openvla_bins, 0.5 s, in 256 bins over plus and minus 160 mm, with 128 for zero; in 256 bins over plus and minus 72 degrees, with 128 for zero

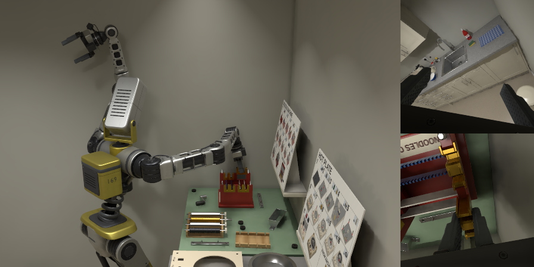R 216 191 2163, 25 93 27, 5 -29 95, 18. L -599 -377 1905, -88 47 -6, 22 53 82, 110. Base. Camera 1806, -1 -96 -29

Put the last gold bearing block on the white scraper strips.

128 135 131 128 128 128 0 128 128 128 128 128 128 255 128 128 128
